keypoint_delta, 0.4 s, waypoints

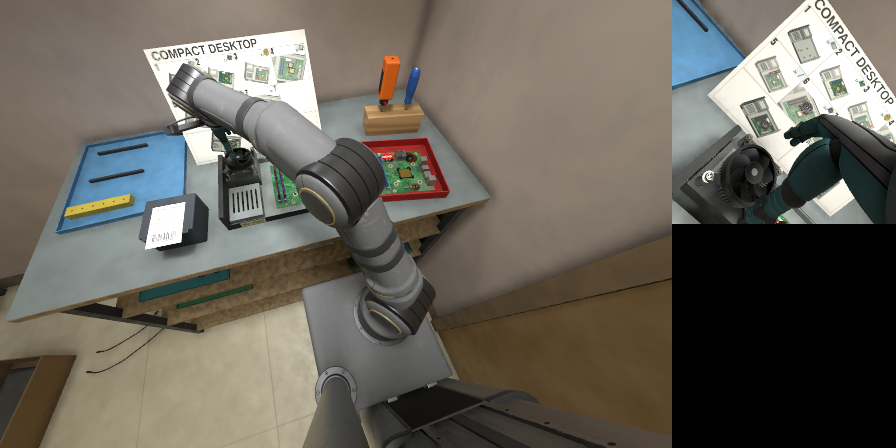R -275 401 480, 2 100 1, -28 -1 96, 81, tips 13 -10 103, 18 89 104, 3 90 105. Base. Camera 535, 0 86 50, 100 0 0

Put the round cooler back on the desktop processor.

R502551504490500496504501500t500500501i500500501m500499500
